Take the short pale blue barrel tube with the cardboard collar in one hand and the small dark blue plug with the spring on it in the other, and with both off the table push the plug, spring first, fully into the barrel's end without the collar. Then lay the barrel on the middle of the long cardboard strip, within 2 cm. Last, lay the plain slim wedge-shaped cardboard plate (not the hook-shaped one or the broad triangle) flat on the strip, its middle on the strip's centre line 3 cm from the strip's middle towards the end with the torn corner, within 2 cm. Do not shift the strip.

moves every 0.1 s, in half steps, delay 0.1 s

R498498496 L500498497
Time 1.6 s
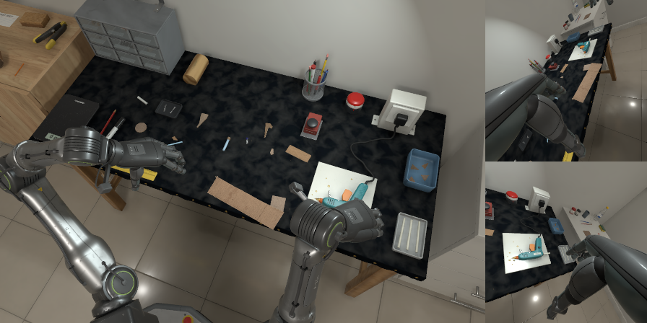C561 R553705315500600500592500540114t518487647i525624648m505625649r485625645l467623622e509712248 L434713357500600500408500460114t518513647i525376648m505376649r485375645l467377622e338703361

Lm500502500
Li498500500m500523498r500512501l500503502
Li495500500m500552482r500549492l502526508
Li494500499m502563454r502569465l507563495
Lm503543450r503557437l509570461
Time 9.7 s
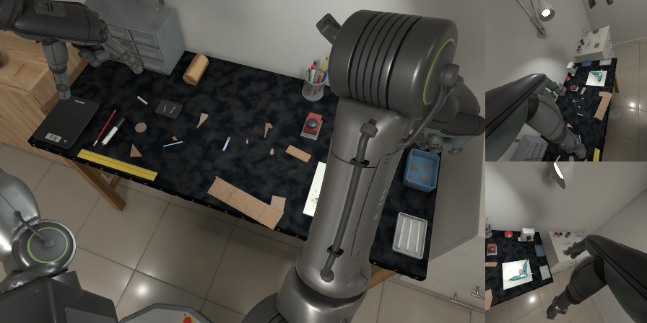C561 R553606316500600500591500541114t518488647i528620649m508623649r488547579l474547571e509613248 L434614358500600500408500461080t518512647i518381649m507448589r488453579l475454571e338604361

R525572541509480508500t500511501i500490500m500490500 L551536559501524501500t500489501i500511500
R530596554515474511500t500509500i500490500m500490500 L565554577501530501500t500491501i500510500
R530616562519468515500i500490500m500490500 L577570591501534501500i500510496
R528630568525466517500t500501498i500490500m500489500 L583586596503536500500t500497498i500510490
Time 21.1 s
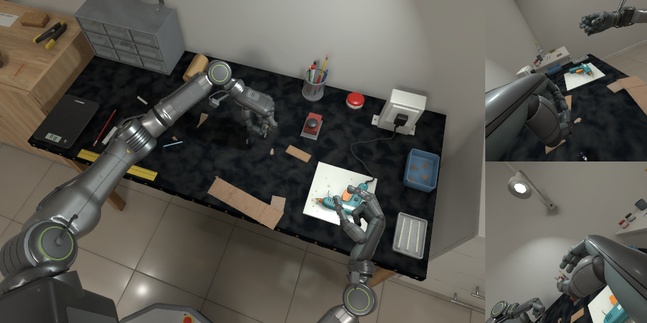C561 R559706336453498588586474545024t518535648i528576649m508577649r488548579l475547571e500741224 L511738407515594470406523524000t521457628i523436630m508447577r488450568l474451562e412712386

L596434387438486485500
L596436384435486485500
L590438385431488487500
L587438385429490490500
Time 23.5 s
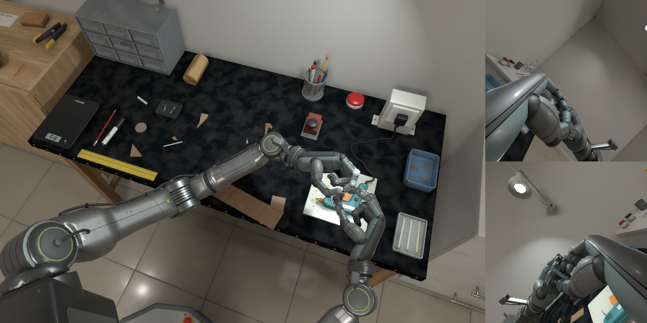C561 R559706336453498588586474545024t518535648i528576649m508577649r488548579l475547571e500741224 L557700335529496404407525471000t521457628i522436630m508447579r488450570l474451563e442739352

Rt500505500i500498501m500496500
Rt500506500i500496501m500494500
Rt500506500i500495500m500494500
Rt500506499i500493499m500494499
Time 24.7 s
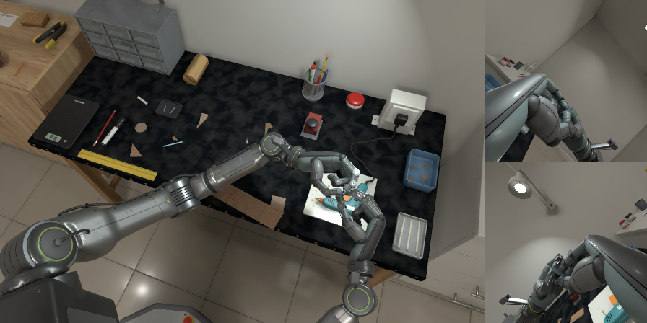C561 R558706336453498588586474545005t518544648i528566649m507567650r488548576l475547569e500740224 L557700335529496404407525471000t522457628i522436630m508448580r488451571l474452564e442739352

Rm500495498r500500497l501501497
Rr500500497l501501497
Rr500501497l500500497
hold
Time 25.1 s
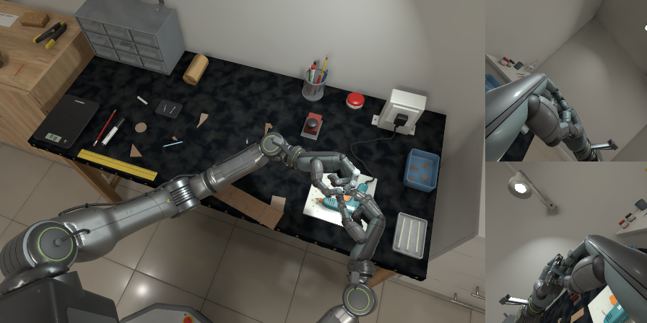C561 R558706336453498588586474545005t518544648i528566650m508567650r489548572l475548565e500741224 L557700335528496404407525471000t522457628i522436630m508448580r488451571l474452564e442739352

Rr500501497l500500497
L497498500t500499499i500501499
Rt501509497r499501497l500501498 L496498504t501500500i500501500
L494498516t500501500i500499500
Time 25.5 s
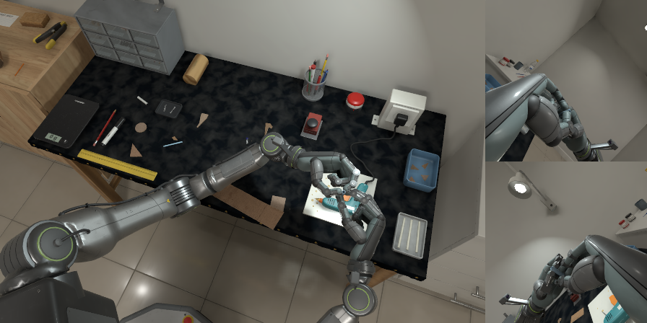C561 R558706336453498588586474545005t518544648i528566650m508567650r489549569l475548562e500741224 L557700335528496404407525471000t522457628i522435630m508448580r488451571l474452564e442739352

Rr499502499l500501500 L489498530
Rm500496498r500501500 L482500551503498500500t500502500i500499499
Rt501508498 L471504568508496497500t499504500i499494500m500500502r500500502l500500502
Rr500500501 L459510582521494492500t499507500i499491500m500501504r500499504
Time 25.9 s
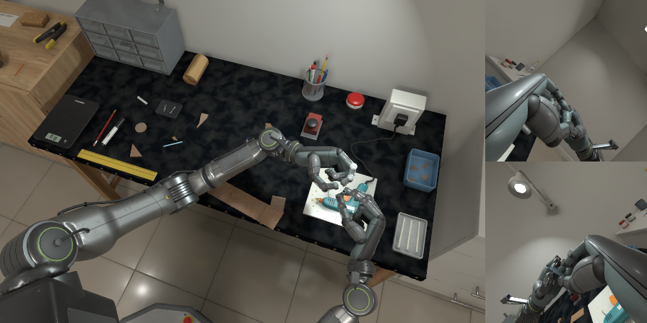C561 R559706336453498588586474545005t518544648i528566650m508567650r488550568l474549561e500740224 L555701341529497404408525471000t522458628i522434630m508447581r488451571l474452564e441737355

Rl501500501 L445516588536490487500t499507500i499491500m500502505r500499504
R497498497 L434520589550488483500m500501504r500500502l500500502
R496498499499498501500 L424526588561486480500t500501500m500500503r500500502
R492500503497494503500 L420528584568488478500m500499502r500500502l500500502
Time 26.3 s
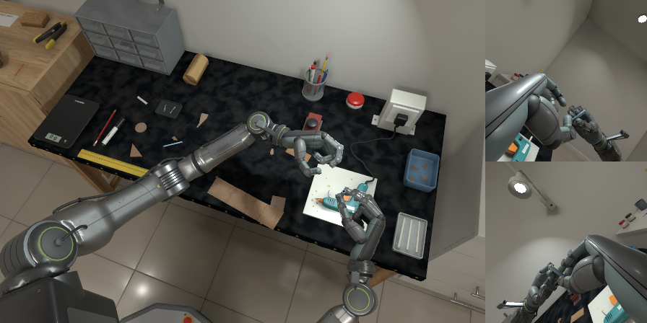C561 R558706336453498588586474545005t518543648i528566650m508567649r488550569l475549562e500741224 L548704355534513407411537472011t521465628i521424630m508449586r488451575l474452567e434733364

R488500508495492503500 L418530580572490479500r500500502
R481502512493486505500 L419530575574492480500r500501501l501500502
R474504517492482506500 L419532572574494480500r500501501
R469506520488478508500 L418532571575496482500m500500501r500501501l501501501
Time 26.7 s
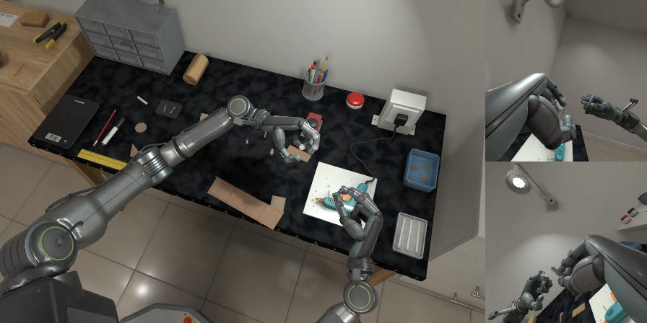C561 R556707338449499586584477550005t518543648i528566650m508567649r488550569l475549562e501739225 L536711369543542420418556485011t521465628i521424630m508448588r488451577l474452569e421729373

R464510522485474511500 L417532568575500482500r500501501
R460510523482472511500 L417534568576502484500l500501501
R457512521481472512500 L417534565576504484500
R457512518478472513500 L417536565576508487500
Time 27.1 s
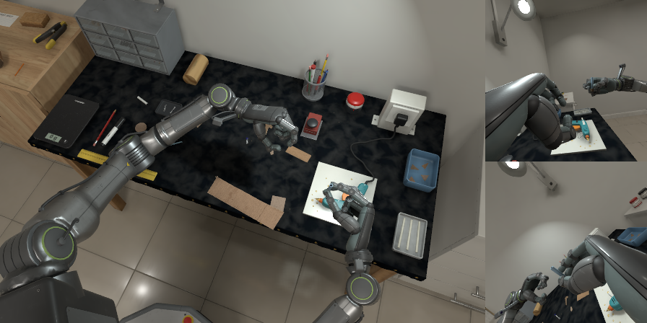C561 R550709342437502578577486562005t518543648i528566650m508567649r488550569l475549562e503736227 L523718381549566443424565509011t521465628i521424630m508448588r488452578l474453570e407723381

R457512515478472513500 L419536564576510487500
R460510512478472513500 L419538564574514489500
R459512509478472513500 L420544563576516490500l501500500
R461512508477472514500 L421546561575518492500
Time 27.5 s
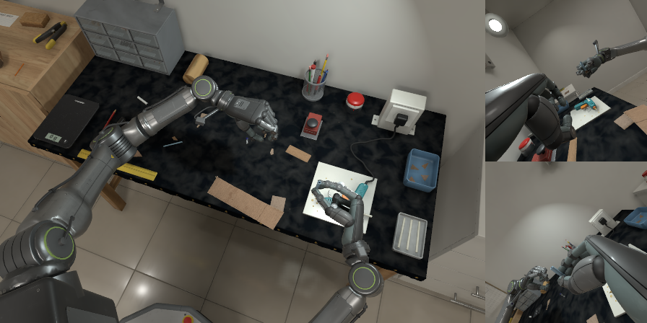C561 R543711344426506567567499574005t518543648i528566650m508567649r488550569l475549562e506731230 L511725393553580471430560539011t521465628i521424630m508448588r488452579l474453571e395717385

R461512505475474513500 L423550560575520492500
R462512501475474513500 L425556559572522495500
R466510499478478510500 L431562556569524495500
R471508496481480510500 L442566553562524497500
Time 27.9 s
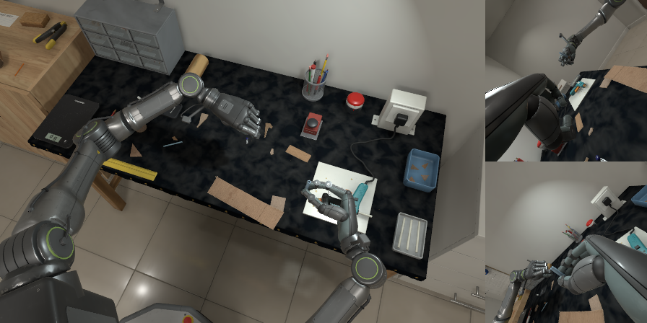C561 R537714345417508555556514582005t518543648i528566650m508567649r488550569l475549562e509726233 L499733404555583499439542567011t521465628i521424630m508448588r488452579l475453571e384712388

R477506496485484508500 L453572547555524498500
R483504495488488505500 L469572537543518500500
R487504496492492503500 L487570523528514501500
R490500496493494502500 L501558511
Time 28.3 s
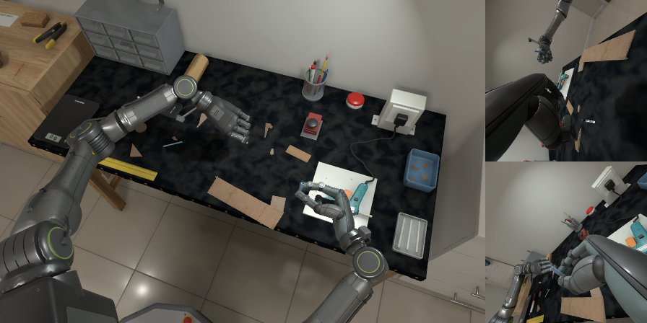C561 R533715344412508547548524585005t518543648i528566650m508567649r488550569l475549562e510723235 L492745413557580516448521583011t521465628i521424630m508448588r488452579l475453571e379712387

L507542504
L506524500
R498498496500500500500 L503510497
hold
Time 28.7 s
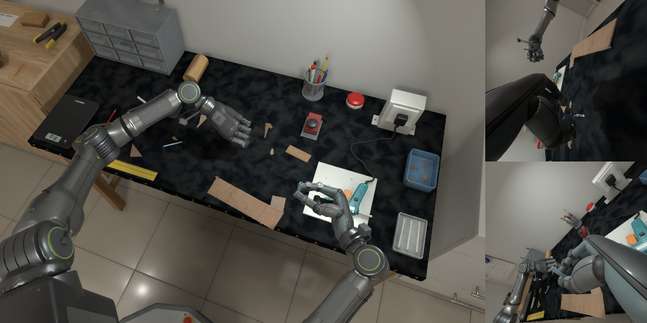C561 R532716344411509545546526585005t518543648i528566650m508567649r488550569l475549562e511722235 L493752414558580517450517585011t521465628i521424630m508448588r488452579l475453571e382717385

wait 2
L503502500
Rt500508498m499497499 L507508501
L511516502
L514522502503500500500
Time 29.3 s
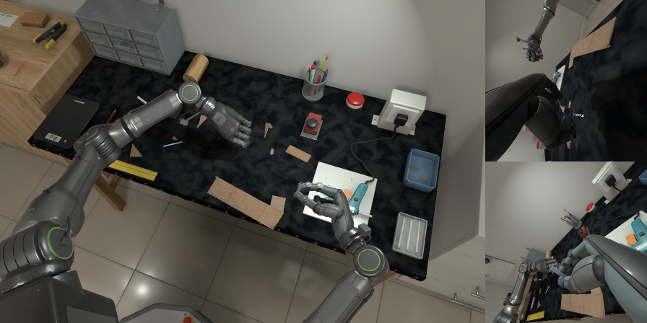C561 R533716344411509545546526585005t518543649i528566650m508567649r488550569l475549562e511722235 L494753414557580517450517585011t521465628i521424630m508448588r488452579l475453571e383718385

L514524502
L514522502
L511516502501498499500
L509510502
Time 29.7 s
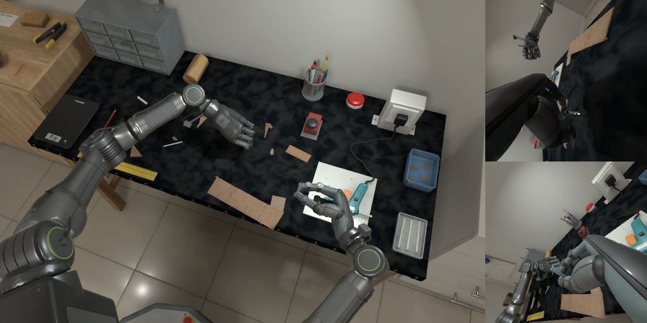C561 R533716344411509546546526585005t517543649i528566650m507567650r488550569l475549562e511722235 L496757415557580518450517585011t521465628i521424630m508448588r488452579l475453571e386720383

L504504501
L501500499
hold
hold
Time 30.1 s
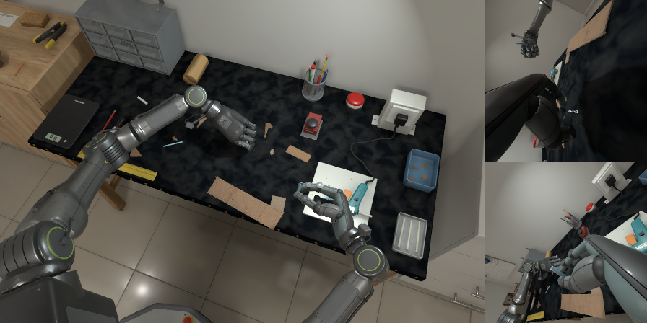C561 R533716344411509546546526585005t517543649i528566650m507567650r488550569l475549562e511722235 L497759416558579519450517585011t521465628i521424630m508448588r488452579l475453571e387721383

Lt500498500i500502500
Lt500495500i501505500
hold
Li501505500
Li500505500
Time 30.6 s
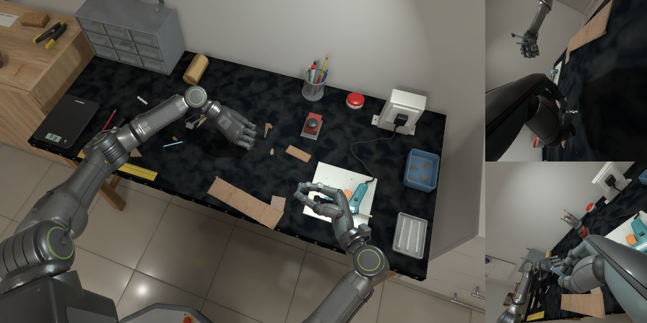C561 R533716344411508545546526585005t517543649i528566650m507567650r488550569l475549562e511722235 L497759416558579519450517585004t521461628i522428630m508448588r488452579l475453571e387721383

Lt500499500i500505500
Lt500497500i500505500
Lt500496500i501505500
Lt500496500i501505500
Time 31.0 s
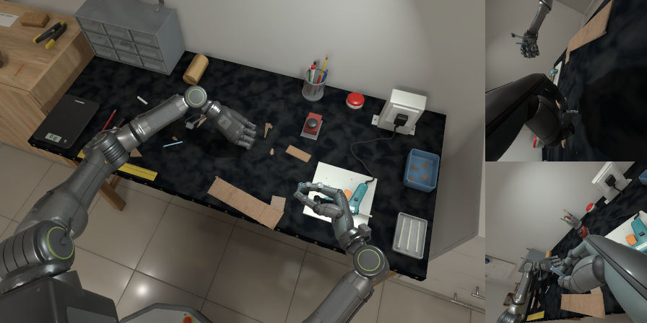C561 R533716344411509545546526585005t517543649i528566650m507567650r488550569l475549562e511722235 L497759416558580519450517585000t521458628i522434630m508448588r488452579l475453571e387721383

Lt499496500
Lt500499499i500501499
Lt500497497i500503497m500500497r500500498l500500498
Lt501497497m500500496r500500496l500500497
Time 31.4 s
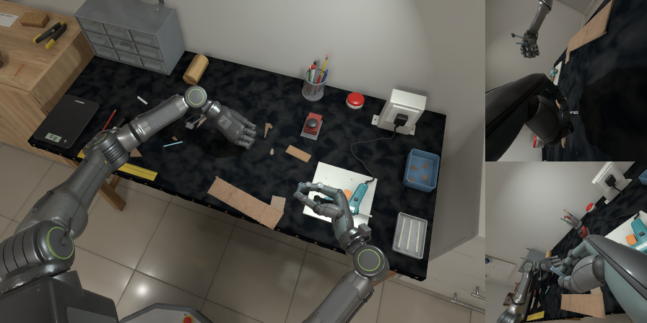C561 R533716344411509545546526585005t517543649i528566650m507567650r488550569l475549562e511722235 L497759416558580519450517585000t520456628i523437630m508448588r488452579l475453571e387721383

Lt501496498i501504498m500500496l501500497
Lm500500496r500500496l501499497
Lm500500496r500500497l501499497
Lm500500496r500500497l500499497
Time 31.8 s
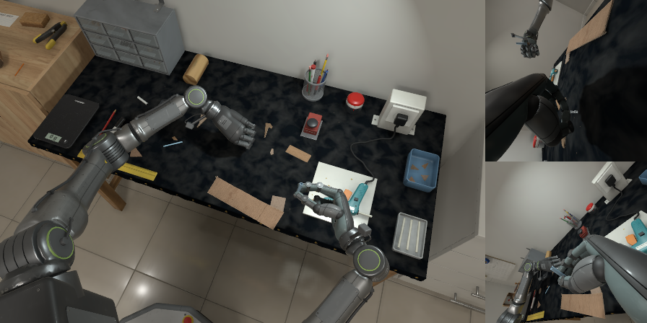C561 R533716344411509545546526585005t517543649i528566650m507567650r488550569l475549562e511722235 L497759416558580519450517585000t521455627i523438629m508448583r488452574l475452566e387721383

Lm500500496r500499497l500500497
Lm500500496r500499497l500499497
Lt501496499m500500496r500499497
L499490499
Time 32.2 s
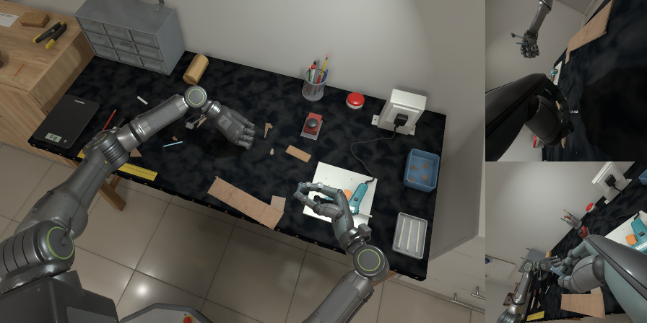C561 R533716344411509546546526585005t517543649i528566650m507567650r488550569l475549562e511722235 L497759416558580519450517585000t521455627i523438629m508448577r488451570l475451563e387721383

L499482499m500499498r500499498l500499498
L499464499
L501448496
L512430484499502501500i500504498m500499500r499498499
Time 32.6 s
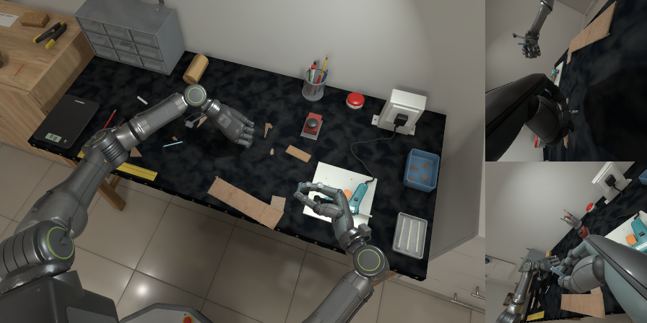C561 R533716344411508545546526585005t517543649i528566650m507567650r488550569l475549562e511722235 L497756416558580519450517585000t521455628i523438629m508447575r489451567l474450561e387720383

L526420465496502504500
L544410442495504509500
L557404422493504510500
L567400404494502513500
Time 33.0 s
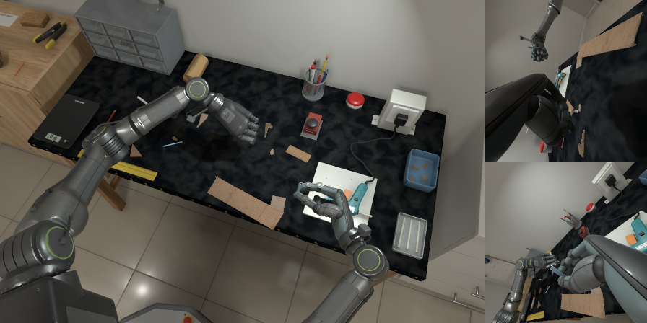C561 R533716344411508545546526585005t517543649i528566650m507567650r488550569l475549562e511722235 L501744410556581516450517585000t521455628i523438629m508446575r488449567l474450560e389716386

L573398394492500515500
L577398387494496516500
L577398384495494514500
L576396382496488513500
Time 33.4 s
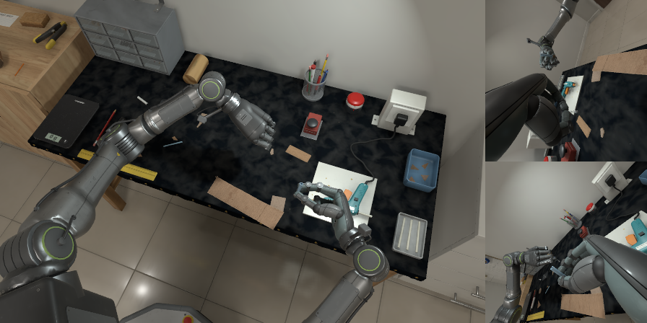C561 R533716344411508545546526585005t517543649i528566650m507567650r488550569l475549562e511722235 L513729394549586514448516584000t521455628i523438629m508446575r488449567l474450560e401715386

L574396381498484511500
L570394380498478509500
L567394380496474504500
L560400382496470499500
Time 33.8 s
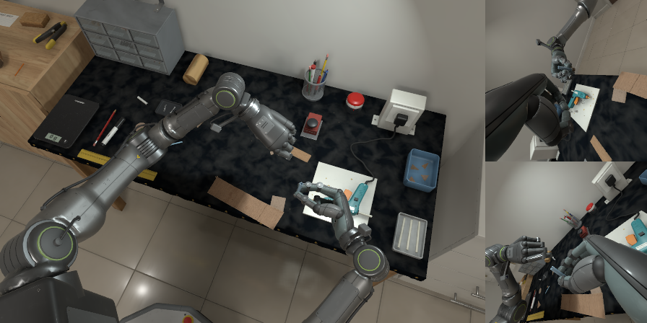C561 R533716344411508545546526585005t517543649i528566650m507567650r488550569l475549562e511722235 L524713376542589517440513579000t521455628i523438629m508446575r488449567l474450560e419715383

L550408387496468496500
L541422394494468492500
L530440406492470491500
L520472427494476492500
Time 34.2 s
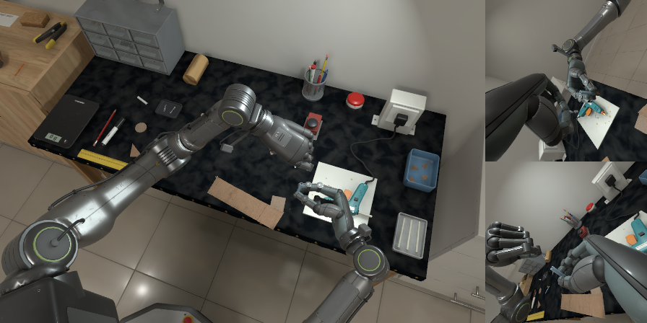C561 R533716344411508545546526585005t517543649i528566650m507567650r488550569l475549562e511722235 L532700359540589521428516567000t521455628i523438629m508446575r488449567l474450560e437715376

L510500447495484493500
L504514466
L500516482
hold
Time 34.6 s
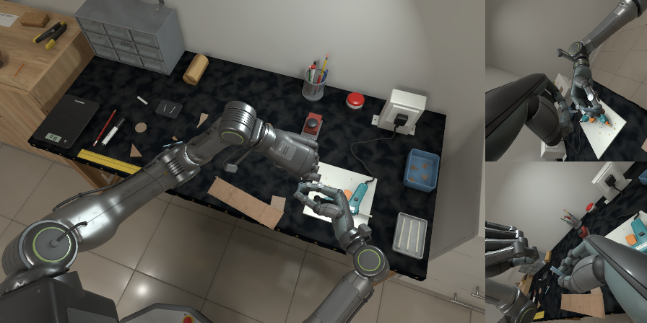C561 R533716344411509545546526585005t517543649i528566650m507567650r488550569l475549562e511722235 L534699351541588523423521560000t521455628i523438629m508446575r488449567l474450560e444720369

hold
L498500496
hold
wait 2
L501500493509502502500
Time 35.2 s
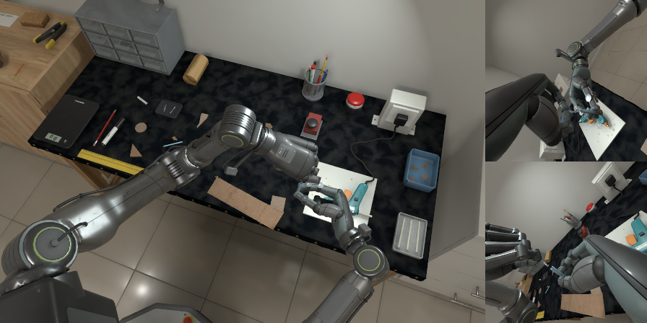C561 R533716344411509546546526585005t517543649i528566650m507567650r488550569l475549562e511722235 L534700350541588523423521560000t521455628i523438629m508446575r488449567l474450560e443722368

L502502486516504503500
L503502484516504503500
L501504487511502502500
L498504493
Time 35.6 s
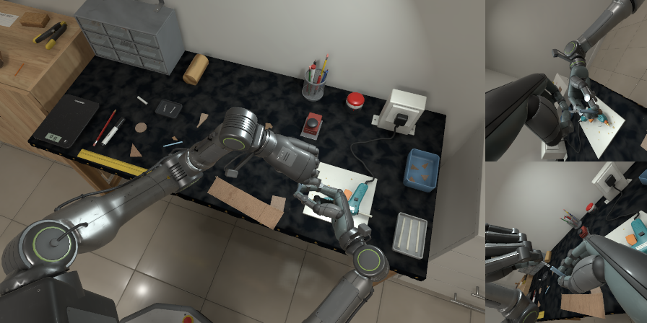C561 R533716344411509546546526585005t517543649i528566650m507567650r488550569l475549562e511722235 L534701349541587527424516562000t521455628i523438629m508446575r488449567l474450560e446722366

L496506496
L497508495
L497512495
L497514492
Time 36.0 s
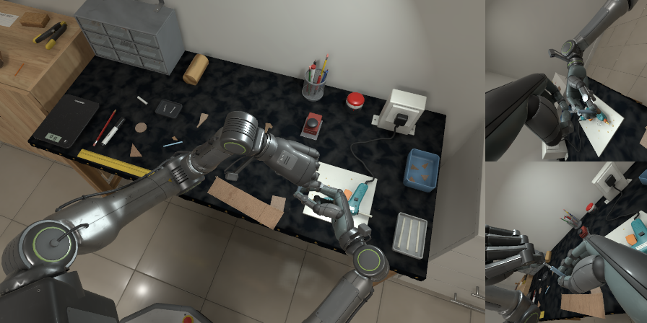C561 R533716344411509545546526585005t517543649i528566650m507567650r488550569l475549562e511722235 L534702349540587529423515563000t521455628i523438629m508446575r488449567l474450560e447724364

L495516493
L495518493t501495498i501504499
L495516493
L497512495
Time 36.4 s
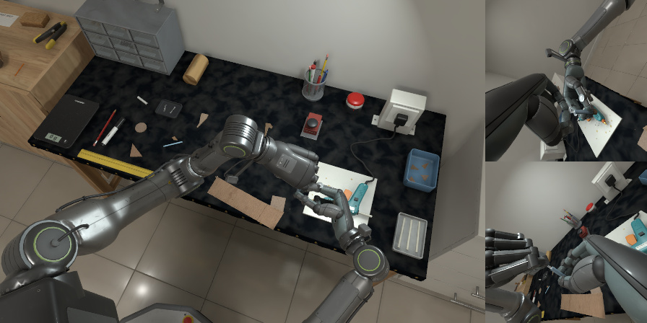C561 R533716344411509545546526585005t517543649i528566650m507567650r488550569l475549562e511722235 L534704348540587529424515563000t521455628i523438630m508446575r488449567l474450560e446726363

Lt500496498
Lt500498499i500502499m500501501r500500501l501501501
Lm500501503r500501503l501501503
Lm500501504r500501503l501501503
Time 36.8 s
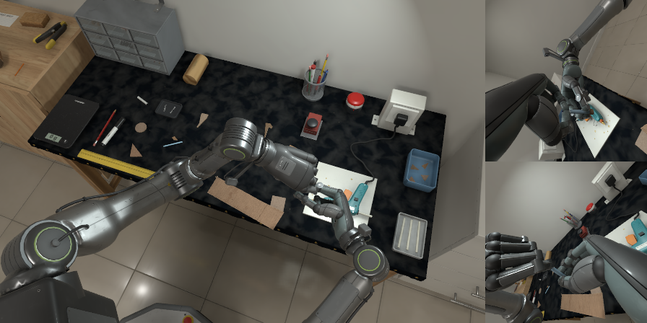C561 R533716344411509545546526585005t517543649i528566650m507567650r488550569l475549562e511722235 L534706348540587529423515563000t521455628i523438630m508447575r488449567l474450561e445727362

Lm500500504r500501503l500501503
Ll501501502
Lt500502504i498496505
Lt499517516i496476518m499500502r500500501l500500501
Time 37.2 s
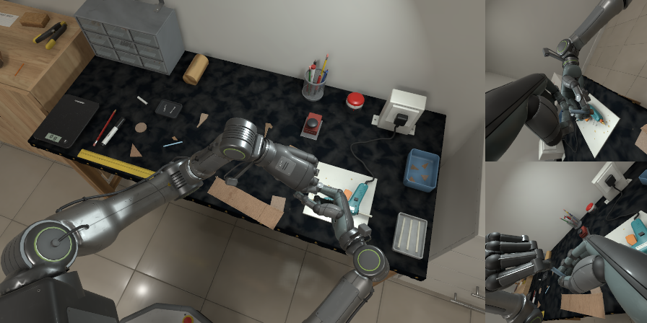C561 R533716344411509546546526585005t517543649i528566650m507567650r488550569l475549562e511722235 L534706348540587529423515563000t521455628i523438630m508447580r488451571l474452564e445727362

Lt498540521i494452519m499502504r500500502l500500502
Lt496550514i497448509m500501505r500500502l500501504
Lt499538502i500468499m500500506r500500502l501501505
Lt500518497i502486497r500500502l501501503
